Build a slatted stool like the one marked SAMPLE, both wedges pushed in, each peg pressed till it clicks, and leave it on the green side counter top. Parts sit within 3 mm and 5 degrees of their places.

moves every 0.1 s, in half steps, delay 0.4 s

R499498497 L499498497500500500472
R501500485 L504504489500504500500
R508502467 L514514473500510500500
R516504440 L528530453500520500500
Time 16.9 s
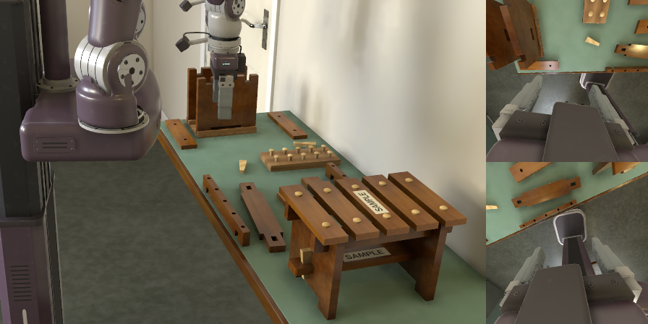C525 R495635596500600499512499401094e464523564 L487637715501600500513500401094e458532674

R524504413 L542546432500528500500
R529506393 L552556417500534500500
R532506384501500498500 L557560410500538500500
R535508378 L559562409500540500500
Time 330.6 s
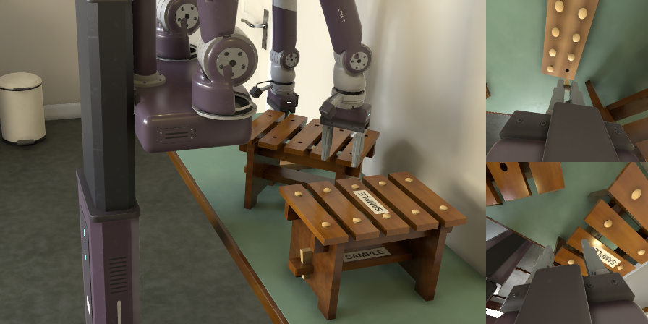C525 R559654577500600500590500457057e525536570 L535686695500600501533500406014e521564687

L506412427
L509438401
L512466383
L510486376
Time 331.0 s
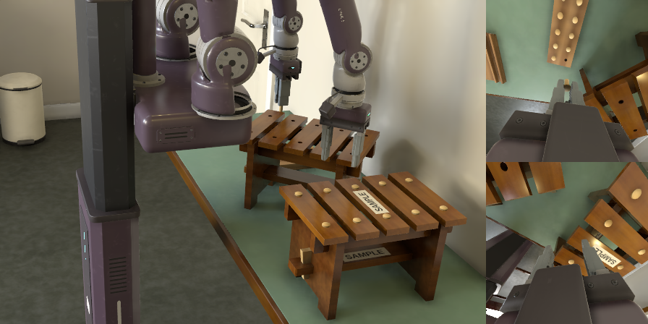C525 R559654577500600500590500457057e525536570 L536661692501600501533500406014e511543679

L513498374
L513504374
L510510376
L510514380
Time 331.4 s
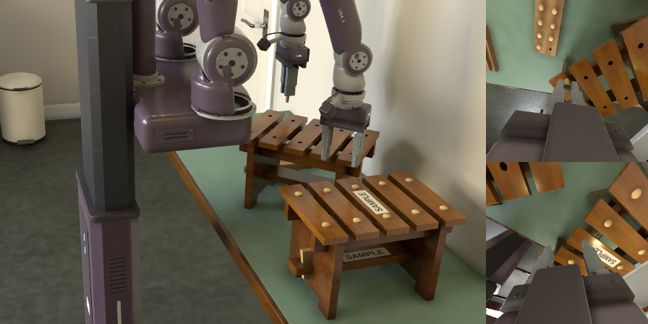C525 R559654577500600500590500457057e525536570 L538649670500600501533501406014e504532664

L509516395
L507516413
L505512436496502499500
L503508456494500498500
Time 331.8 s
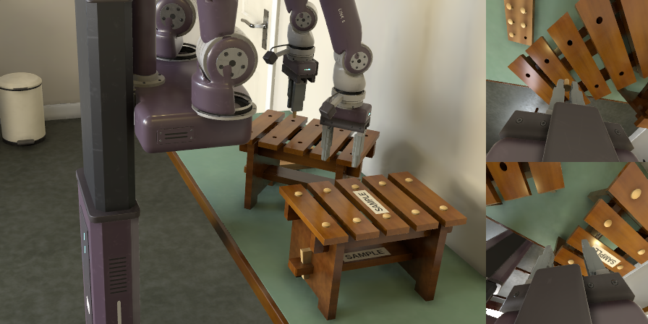C525 R559654577500600500590500457057e525536570 L541651644500600501533501406014e506532649

L499504478494500498500
hold
hold
hold
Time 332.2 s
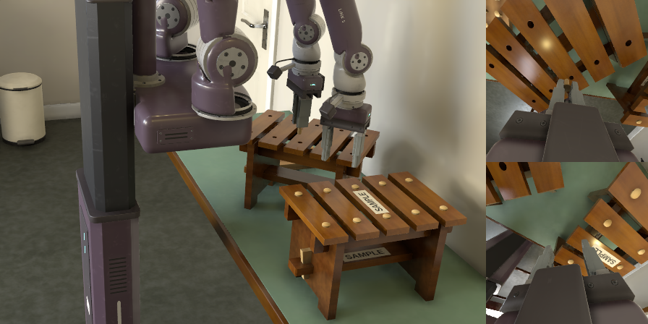C525 R559654577500600500590500457057e525536570 L542654627500600500533500405014e509536638

hold
hold
hold
hold
hold
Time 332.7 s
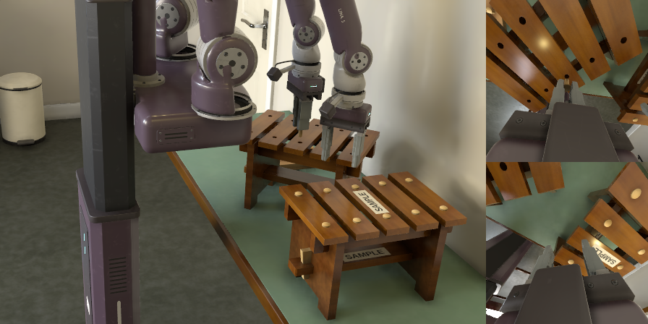C525 R559654577500600500590500457057e525536570 L542654625501600498533498406014e509536637

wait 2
L498502499
L498506499
L499508502
L499508502501500498500
L500510500
L498510499
L497508501
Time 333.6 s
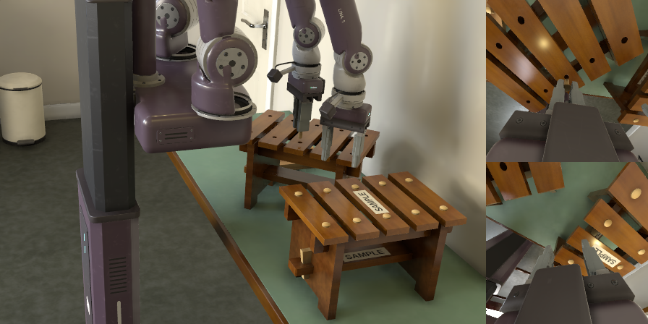C525 R559654577500600500590500457057e525536570 L543655625501600498533498406014e510537637

L497508501
L497510501
L497510501
L498510499
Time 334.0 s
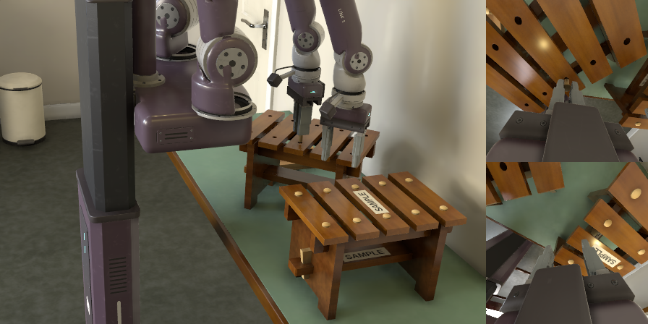C525 R559654577500600500590500457057e525536570 L543658625501600498533498406014e511539636

L498508499
L498508499
L496512500
L496512500
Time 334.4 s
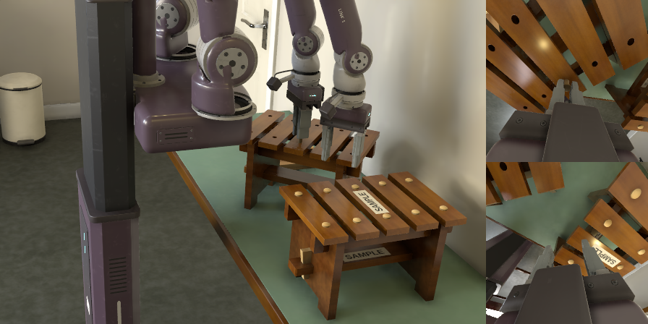C525 R559654577500600500590500457057e525536570 L543660625501600498533498406014e513540636

hold
hold
L497498501
hold
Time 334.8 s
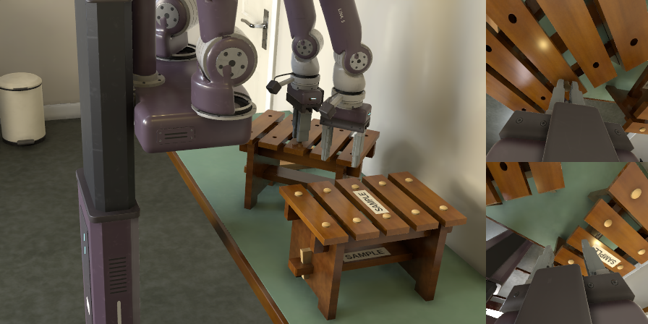C525 R559654577500600500590500457057e525536570 L543662625502600498533498406014e514542636

hold
hold
L498498499500500500510
L498498499500500500508
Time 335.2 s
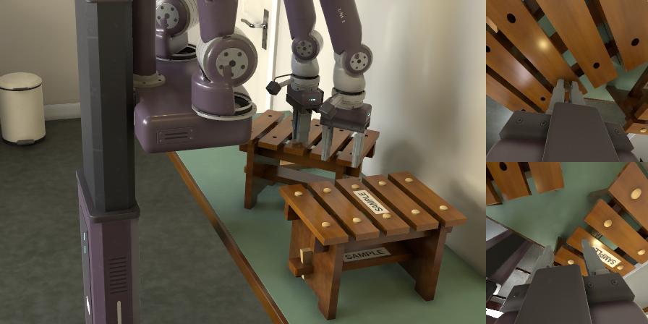C525 R559655577500600500590500457057e525536570 L543662625501600498533498406014e514542636

hold
hold
hold
L497494501
L499488502502500501500
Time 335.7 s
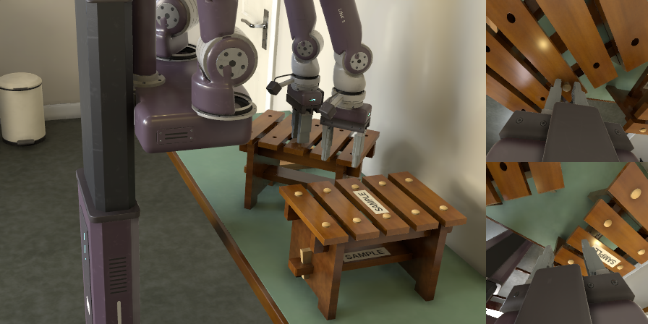C525 R559654577500600500590500457057e525536570 L543662625501600498533498406022e514542636

L499484502
L497484501502500501500
L497488501
hold
hold
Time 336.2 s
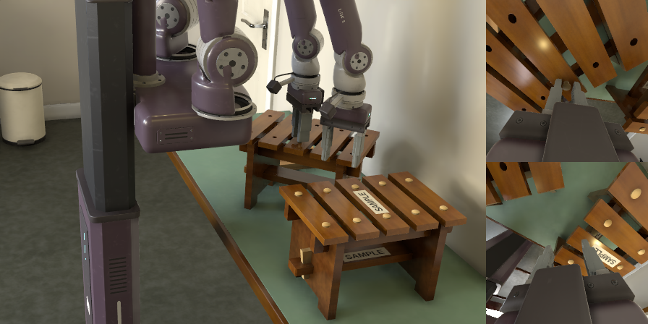C525 R559654577500600500590500457057e525536570 L543661625501600499533498406022e513541636

L498500499500500500478
hold
L497498501
hold
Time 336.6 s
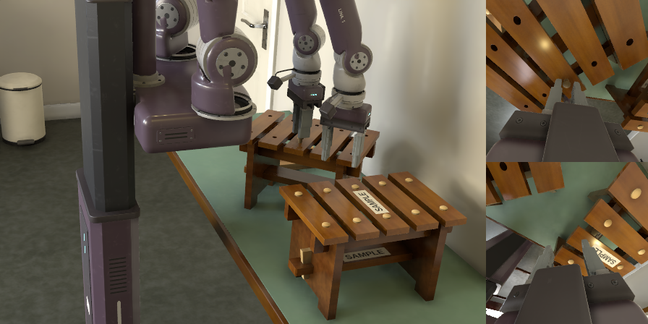C525 R559654577500600500590500457057e525536570 L543659625501600499533499406022e512540636

hold
hold
hold
L498504499
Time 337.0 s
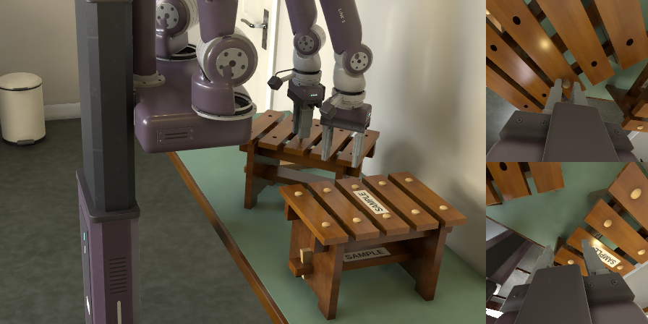C525 R559654577500600500590500457057e525536570 L543659625501600500533499406011e512540636

L498512499
L497516501
L497518501
L497522503
L497526503
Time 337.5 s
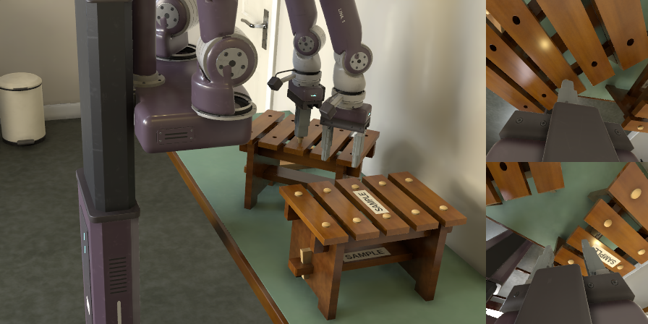C525 R559654577500600500590500457057e525536570 L543660625501600500533499406000e513540636

L497520501
hold
hold
L496494505
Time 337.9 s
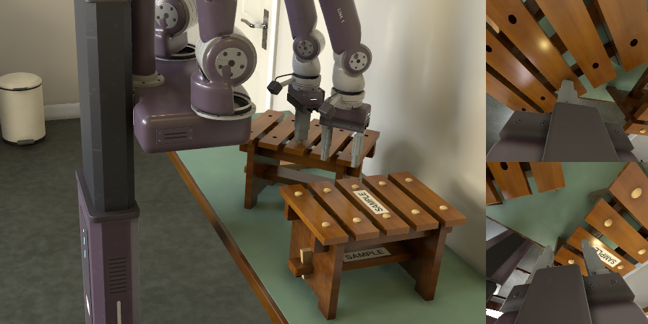C525 R559654577500600500590500457057e525536570 L543662625501600499533499406000e514542635

L496478511
L494470532
L488476560502500501500
L484486590
L482494611499500502530
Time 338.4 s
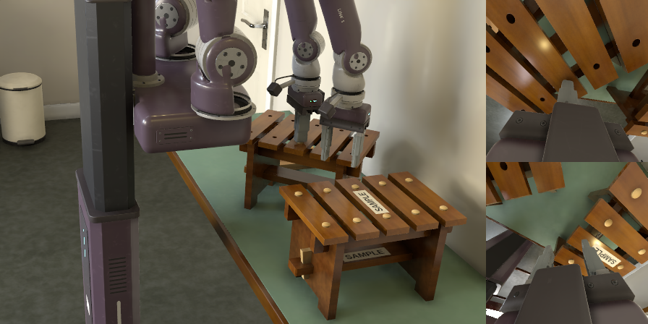C525 R559655577500600500590500457057e525536570 L543662625501600500533499406000e514542635

L480500623
L479500626
L479498625
L479498625
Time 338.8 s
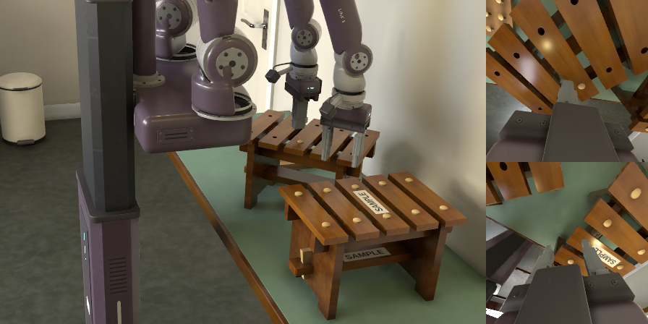C525 R559654577500600501590500457057e525536570 L542658637501600500533500406000e512538643

L480500627
L481504625
L481518621
L482536613
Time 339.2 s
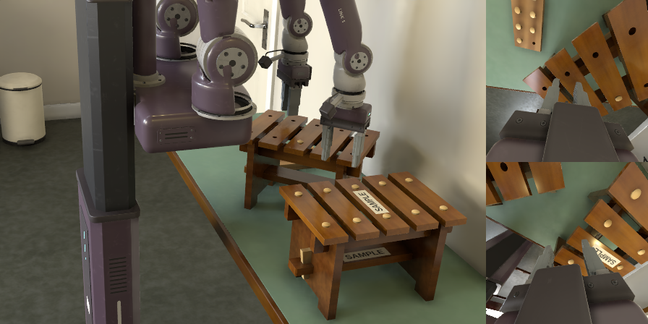C525 R559654577500600501590500457057e525536570 L538658664500600498533498406030e510537660

L485568593
L490596567
L493612536
L495616513503500499500
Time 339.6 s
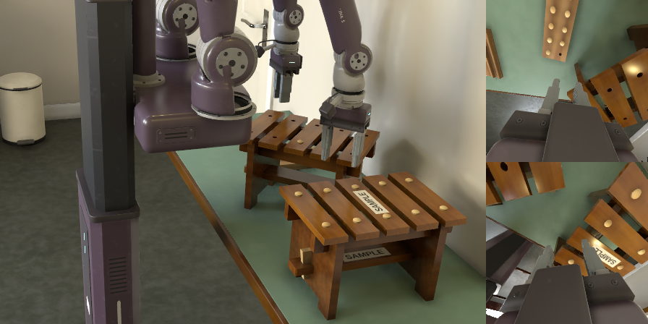C525 R559654577500600501590500457057e525536570 L534660690500600499533499406030e508539677

L497604501
L496586499
L498562499503500497500
L500542500504500495500
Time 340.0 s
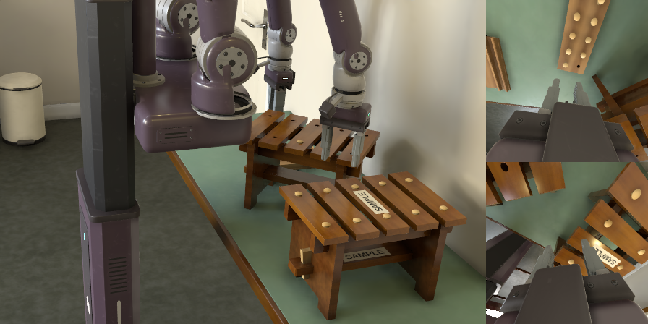C525 R559654577500600500590500457057e525536570 L532679705499600499533499406030e514556691

L501520498
hold
hold
L498498499
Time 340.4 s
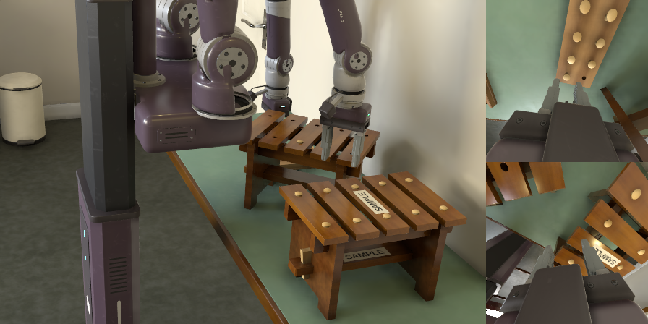C525 R559654577500600500590500457057e525536570 L532698706500600500533500406030e519573696

hold
hold
hold
hold
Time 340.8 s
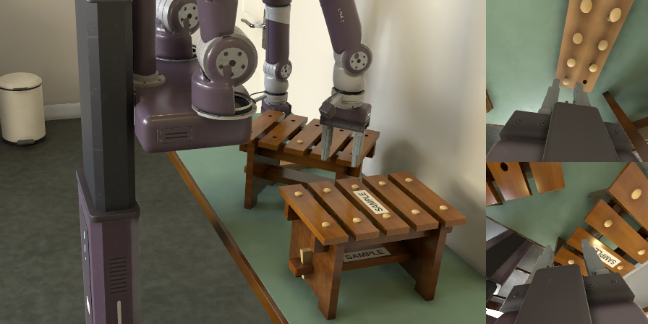C525 R559654577500600500590500457057e525536570 L532700706501600501533500406030e519575696

hold
L498508499
L497518501
L497522501498500499500
L498520499
L500516500500500500500
L500512500
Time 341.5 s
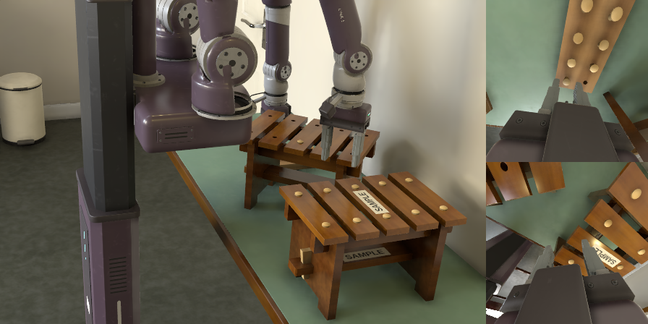C525 R559654577500600500590500457057e525536570 L532702706501600501533500406030e519576696

L499506497
hold
hold
L498498499
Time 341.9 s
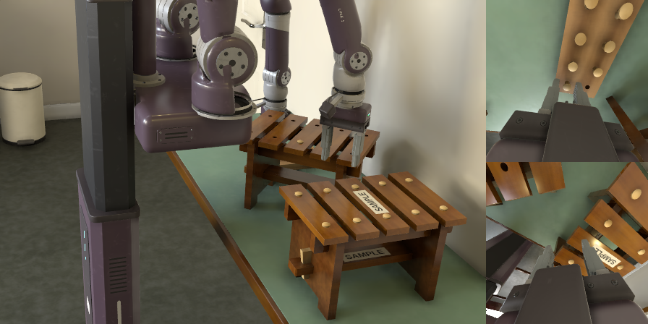C525 R559654577500600500590500457057e525536570 L532706706501600500533500406030e520580697

L498498499500500500470
hold
hold
hold
L498494499
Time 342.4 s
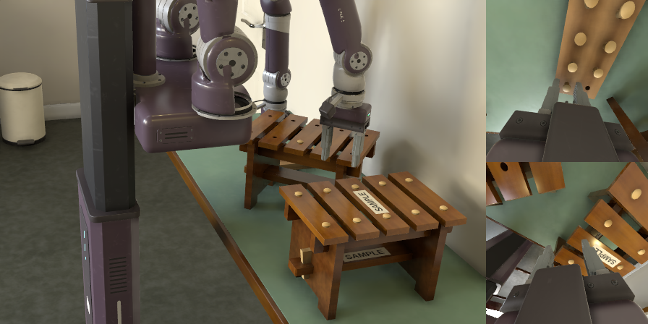C525 R559654577500600500590500457057e525536570 L532707706501600500533500406030e520581697

L498488499
L498478499
L500472500
L498470499
L498468499
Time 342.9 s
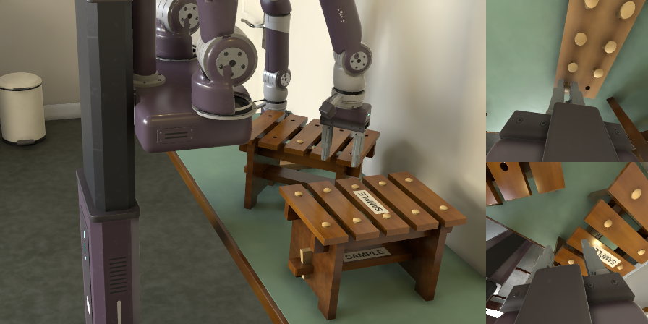C525 R559654577500600500590500457057e525536570 L532707706501600500533500406014e520581697

L499474497
L499486497
hold
hold
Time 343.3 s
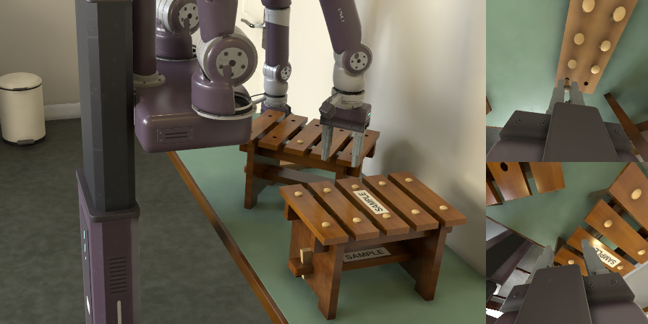C525 R559654577500600500590500457057e525536570 L532701706501600500533500406014e519576696

hold
L503482493499500502500
L508460484
L516434474
L521414465
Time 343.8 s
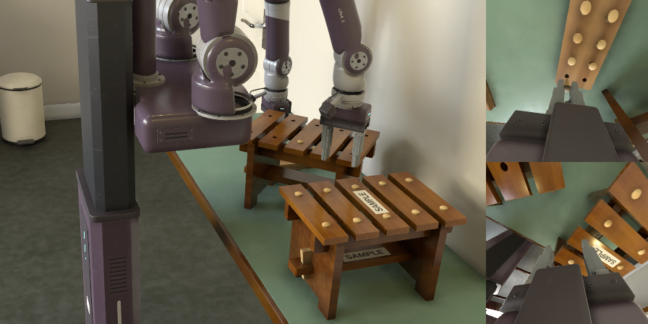C525 R559654577500600500590500457057e525536570 L532698706501600500533500406014e519573696

L526398458
L527392455499500502500
L531392452
L537398446
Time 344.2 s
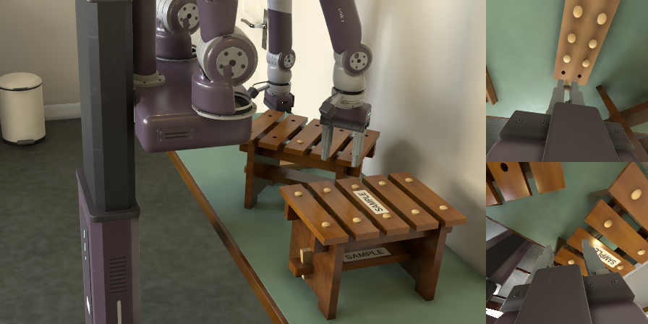C525 R559654577500600500590500457057e525536570 L534690703501600500533500406014e519566692

L547418430
L555442416
L565468407
L567486399498500499500
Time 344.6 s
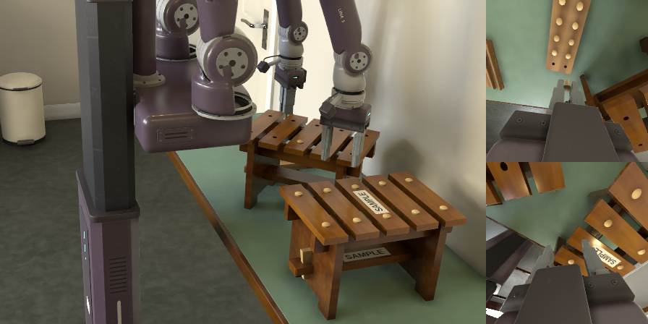C525 R559654577500600500590500457057e525536570 L541668694500600501533501406014e515547680

L568496397
L567500401
L558500413
L546500428
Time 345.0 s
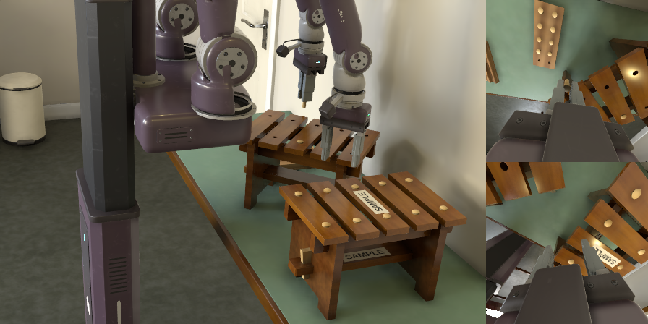C525 R559654577500600500590500457057e525536570 L552655677500600501533501406014e515540666

L535500447499500497500
L523500466
L511498483
L502498494501500498500
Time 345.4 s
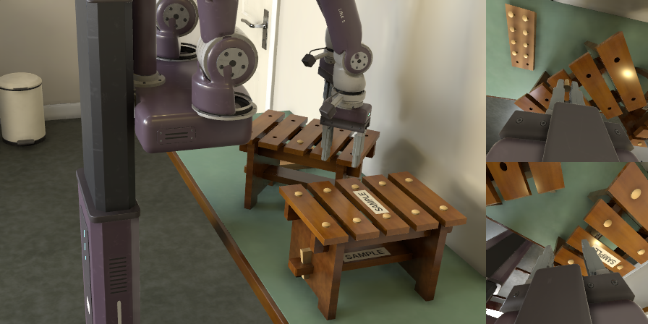C525 R559654577500600500590500457057e525536570 L566654656499600501533501406014e521544654

hold
hold
hold
hold
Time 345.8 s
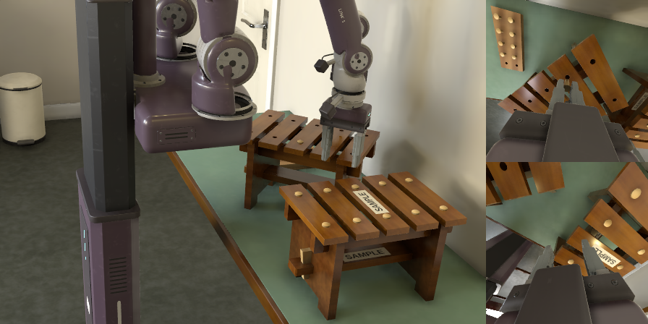C525 R559654577500600500590500457057e525536570 L571654648500600500533500406014e524546650

L497500501
hold
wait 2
L497498501
hold
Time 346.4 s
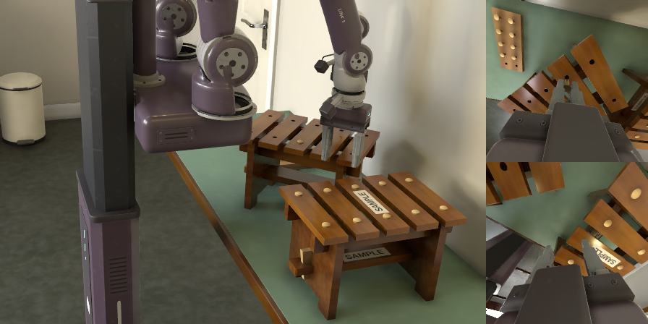C525 R559654577500600500590500457057e525536570 L572654648501600501533500406014e524546650

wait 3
L497500501
L497504501
L497508501
L497510501
L497508501
L498508499
L498508499
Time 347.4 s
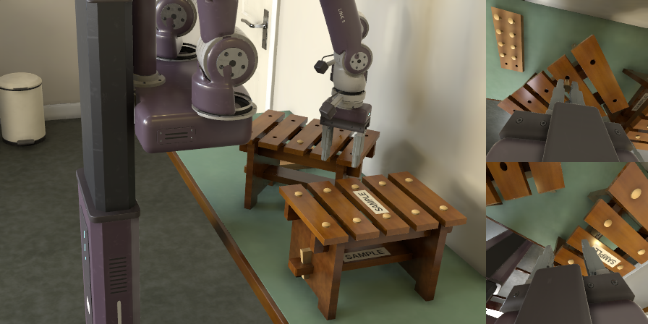C525 R559654577500600500590500457057e525536570 L571655648501600501533501406014e524547650

L498510499
L497510501
L497510501
L497508501
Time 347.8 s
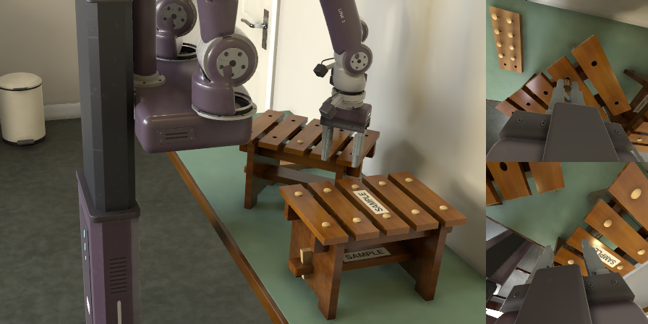C525 R559654577500600500590500457057e525536570 L572657648501600501533501406014e525548650

L498508499
L498508499
L496512500
L496512500
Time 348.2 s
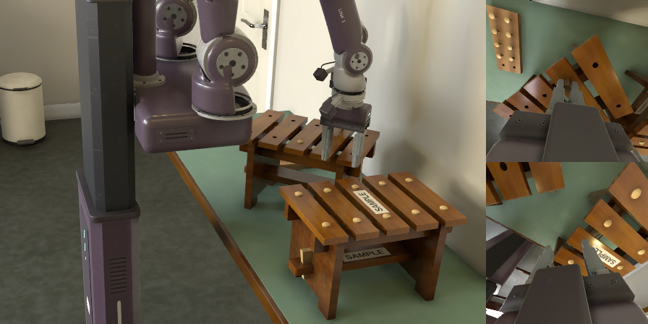C525 R559654577500600500590500457057e525536570 L572660648500600501533501406014e526550650

hold
hold
hold
L496502499500500500510
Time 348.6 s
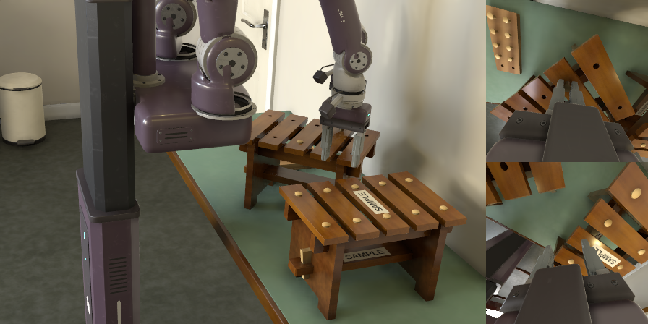C525 R559654577500600500590500457057e525536570 L572661648501600501533501406014e527551650

L498502499500500500508
hold
L497498501
L497496501
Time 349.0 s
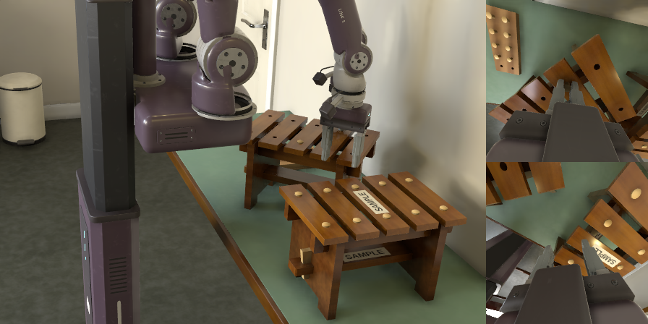C525 R559654577500600500590500457057e525536570 L572662648501600501533501406014e527551650

L497490501498500499500
L498484499
L498482499
L497484501
L497490501498500499500
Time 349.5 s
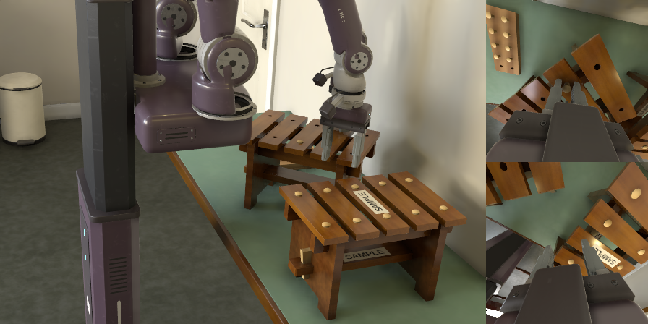C525 R559654577500600500590500457057e525536570 L572663648501600501533501406022e527551650

hold
hold
L498498499
L498498499500500500478
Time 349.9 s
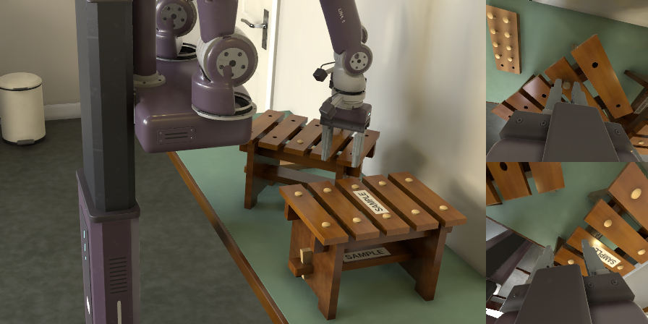C525 R559654577500600500590500457057e525536570 L572659648501600500533500406022e526549650

hold
hold
hold
L497502501
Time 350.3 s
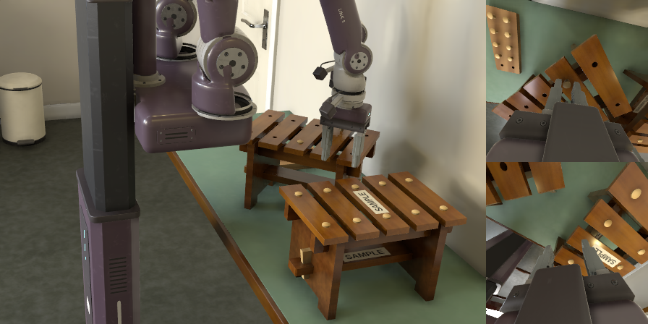C525 R559654577500600500590500457057e525536570 L572659648501600499533499406022e525549650

L497510501
L497514501
L497516501
L497522501
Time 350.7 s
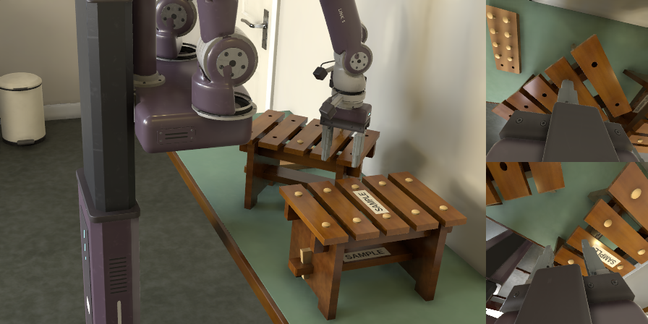C525 R559654577500600500590500457057e525536570 L572659648501600499533499406000e525549650

L497526501
L497524501
hold
hold
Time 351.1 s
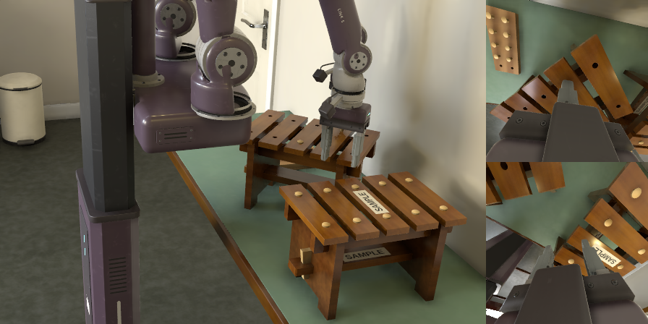C525 R559654577500600501590500457057e525536570 L572661648502600499533499406000e526550650

L497496503
L493482508
L487472523
L475472544501500503500
L462482569
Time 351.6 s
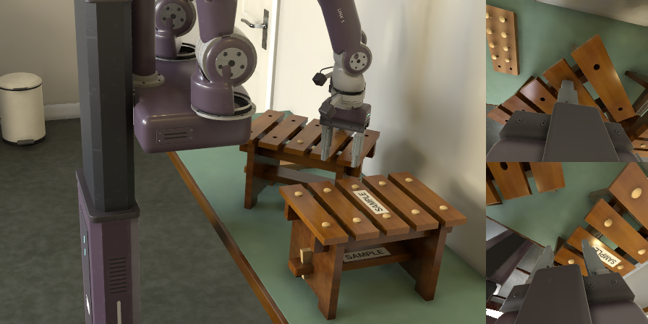C525 R559654577500600500590500457057e525536570 L572663648501600499533499406000e527552650

L452494589499500502530
L450498601
L448500605
L448506605
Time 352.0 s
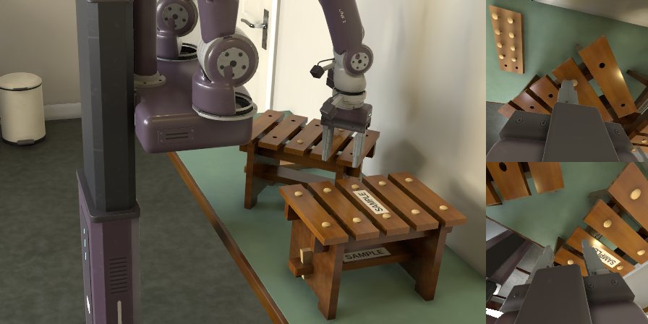C525 R559655577500600501590500457057e525536570 L569658653501600500533499406000e524548653

L448516600
L451542591
L458566578
L467586565
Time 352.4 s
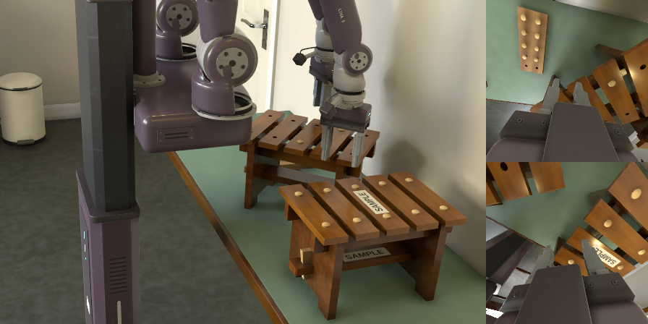C525 R559654577500600501590500457057e525536570 L559658674500600499533499406030e519544665

L474598552
L477602545
L476598540
L480584535
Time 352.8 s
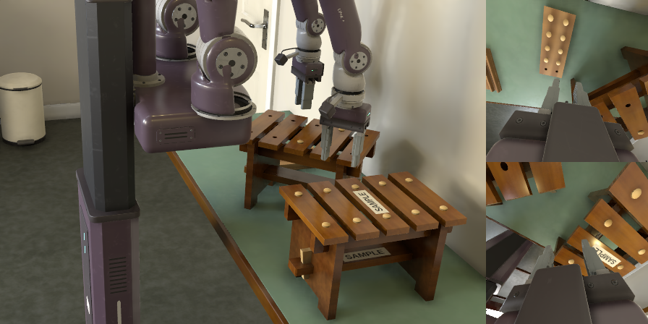C525 R559654577500600501590500457057e525536570 L550667693500600499533499406030e518549679

L483568530
L488550521501500496500
L493532512
L496514505
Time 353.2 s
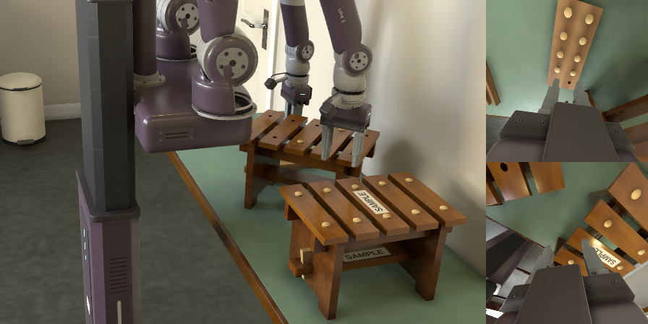C525 R559654577500600500590500457057e525536570 L545688704499600499533499406030e522567690

L497504501
hold
hold
hold
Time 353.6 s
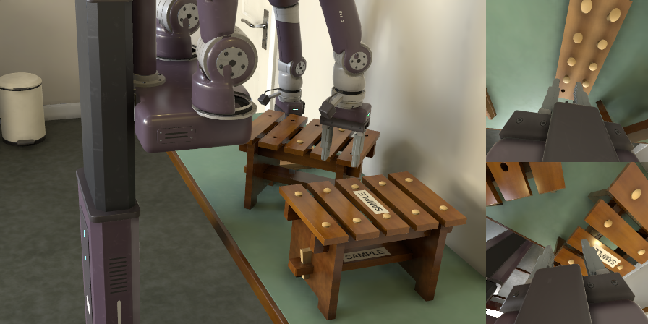C525 R559654577500600500590500457057e525536570 L542700709501600499533499406030e522577695

hold
hold
L499498497
hold
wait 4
